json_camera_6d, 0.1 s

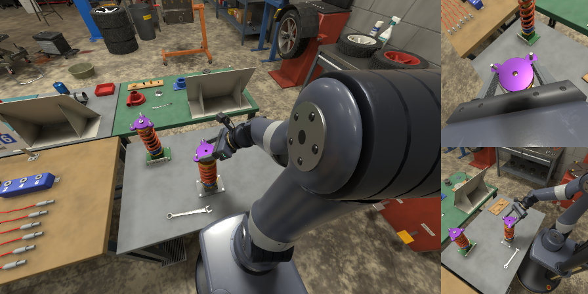R -53 11 610, -72 26 64, 25 -76 60, 75. Base. Head -16 52. Camera 802, 0 -62 -78
{"arm": {"position": [-0.053, 0.011, 0.610], "rotation": [-0.642, -0.593, -0.486, 0.251, -0.761, 0.598], "gripper": 0.075}, "base": [0.000, 0.000, 0.000], "head": [-0.272, 0.902]}

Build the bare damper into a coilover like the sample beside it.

{"arm": {"position": [-0.052, 0.012, 0.612], "rotation": [-0.641, -0.593, -0.487, 0.251, -0.761, 0.598], "gripper": 0.066}, "base": [0.000, 0.000, 0.000], "head": [-0.273, 0.902]}
